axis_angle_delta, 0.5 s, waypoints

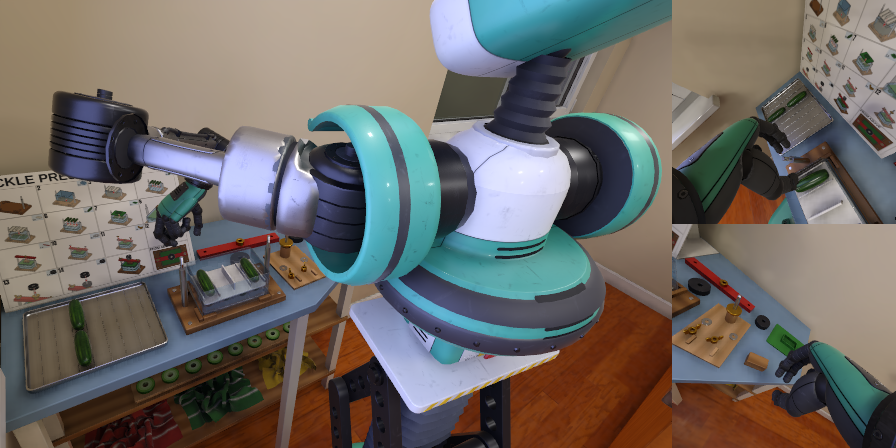R 448 -137 154, 0 0 -100, 98 18 0, 18, tips 15 30 125, 24 63 125, 6 63 126, -10 40 66, -21 39 60. L 448 350 208, 3 -17 -98, 18 -97 18, 38, tips 15 -20 124, 23 -74 125, 6 -74 125, -10 -40 66, -21 -39 59. Base. Camera -304 408 718, 74 -43 -52, -42 -90 15

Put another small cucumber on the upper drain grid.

right position: 0.0 0.0 0.0; gripper: 1.8; thumb: 0.0 -0.1 0.0; middle: 0.0 0.1 0.0; ring: 0.0 0.0 0.0; little: 0.0 0.0 0.0
left position: -0.3 17.4 -7.2; rotation: 0.98 0.18 -0.02 8.6; gripper: 3.9; thumb: 0.0 0.0 0.0; index: 0.0 0.0 0.0; middle: 0.0 0.0 0.0; ring: 0.0 0.0 0.0; little: 0.1 0.0 0.0
base: 0.0 0.0 0.0
